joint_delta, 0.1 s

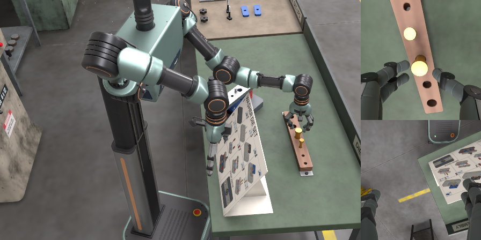R joints -7 146 124 -41 56 111, 397 -333 1360, 0 0 -100, 0 100 0, 126, tips 0 -75 146, 12 74 147, -12 74 147. L joints 38 -5 56 -4 -92 6, 622 189 1018, 5 0 -100, -100 -6 -5, 36, tips 0 27 145, 12 -26 147, -12 -26 146. Torso joints 940. Base. Camera 634 -1165 2358, -27 66 -70, 95 32 -7

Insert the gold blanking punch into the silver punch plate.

Ri500500500m500500500 L510502462505524502501t500500500i500500500m500500500
